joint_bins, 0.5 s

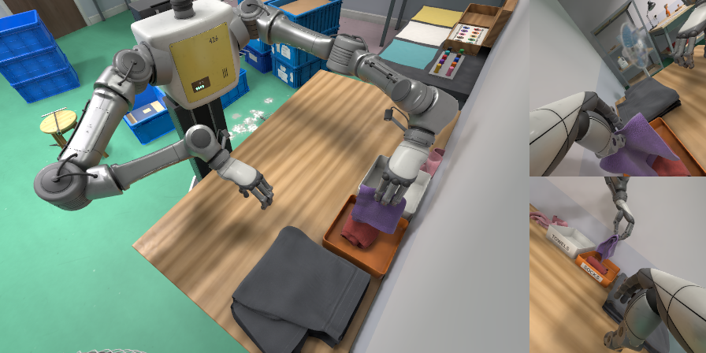R joints 50 65 -66 139 22 -68 74, 561 -154 943, 20 7 -98, 92 33 21, 61, tips 12 12 134, 25 89 135, 7 89 135, -11 90 131. L joints 79 30 -48 52 101 -68 -44, 822 61 1012, 5 -16 -99, -28 94 -17, 1, tips 18 -45 133, 25 -63 135, 6 -62 135, -11 -58 131. Torso joints 693. Base. Camera 955 -396 1601, -51 36 -78, 64 76 -7

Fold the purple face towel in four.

128 128 128 128 128 128 128 150 128 128 128 128 128 128 128 128 128 128 128 128 119 130 134 121 132 121 104 0 128 128 128 128 128 128 128 128 128 128 128 128 128 128 128 128
